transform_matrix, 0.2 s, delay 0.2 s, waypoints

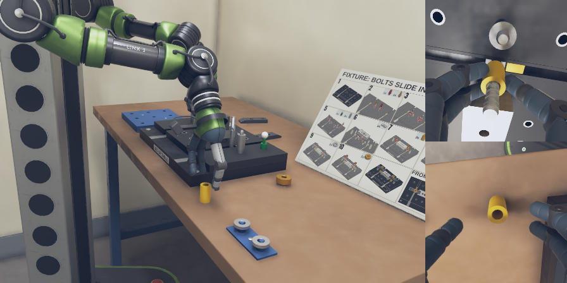R 291 -240 65, 0 0 -100, -41 91 0, 70, tips 0 -44 145, 12 43 147, -12 43 147. L 287 171 97, -2 -3 -100, 87 49 -3, 14, tips 0 16 145, 12 -16 146, -12 -15 147. Base. Camera 250 -1009 413, 6 94 -33, 100 -5 5
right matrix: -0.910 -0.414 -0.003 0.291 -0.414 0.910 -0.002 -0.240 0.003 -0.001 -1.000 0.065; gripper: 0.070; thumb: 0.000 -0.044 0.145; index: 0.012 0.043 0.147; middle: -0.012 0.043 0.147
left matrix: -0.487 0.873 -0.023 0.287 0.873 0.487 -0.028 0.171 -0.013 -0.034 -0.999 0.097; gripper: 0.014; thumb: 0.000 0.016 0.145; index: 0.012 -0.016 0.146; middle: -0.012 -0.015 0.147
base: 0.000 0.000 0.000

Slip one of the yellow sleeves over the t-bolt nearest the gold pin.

right matrix: -0.907 -0.422 0.000 0.292 -0.422 0.907 -0.002 -0.241 0.001 -0.002 -1.000 0.064; gripper: 0.071; thumb: 0.000 -0.045 0.145
left matrix: -0.488 0.873 -0.016 0.287 0.873 0.487 -0.021 0.171 -0.011 -0.024 -1.000 0.084; gripper: 0.000; thumb: 0.000 0.009 0.143; index: 0.012 -0.010 0.144; middle: -0.012 -0.008 0.144
base: 0.000 0.000 -0.001
